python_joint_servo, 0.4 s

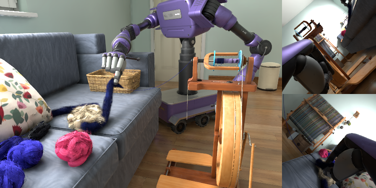R joints 88 -18 -95 44 -144 7 -146, 904 487 613, 39 46 -80, 30 76 58, 0, tips 22 65 217, 29 100 219, 11 79 110, -18 76 98, -39 73 89. L joints -41 20 -6 94 -117 -64 143, 239 648 253, 59 51 -63, -59 -26 -77, 0, tips 36 -77 141, 30 -82 217, 11 -76 130, -18 -70 116, -39 -68 105. Torso joints 181. Camera 1267 1570 885, -41 -86 -29, -90 44 -4
right.servo_j([1.530, -0.311, -1.656, 0.773, -2.515, 0.122, -2.555])
right.gripper.move(0.000)
right.move_thumb(0.022, 0.065, 0.217)
right.move_index(0.029, 0.100, 0.219)
right.move_middle(0.011, 0.079, 0.110)
right.move_ring(-0.018, 0.076, 0.098)
right.move_little(-0.039, 0.073, 0.089)
left.servo_j([-0.723, 0.353, -0.104, 1.645, -2.037, -1.120, 2.503])
left.gripper.move(0.000)
left.move_thumb(0.036, -0.077, 0.141)
left.move_index(0.030, -0.082, 0.217)
left.move_middle(0.011, -0.076, 0.130)
left.move_ring(-0.018, -0.070, 0.116)
left.move_little(-0.039, -0.068, 0.105)
torso.move(0.181)

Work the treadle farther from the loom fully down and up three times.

right.servo_j([1.532, -0.312, -1.661, 0.773, -2.511, 0.121, -2.554])
right.move_thumb(0.028, 0.078, 0.213)
right.move_index(0.030, 0.087, 0.214)
right.move_ring(-0.018, 0.075, 0.098)
right.move_little(-0.038, 0.072, 0.089)
left.servo_j([-0.599, 0.375, -0.104, 1.457, -2.019, -1.093, 2.578])
left.move_thumb(0.036, -0.077, 0.140)
left.move_index(0.030, -0.084, 0.218)
left.move_ring(-0.018, -0.070, 0.115)
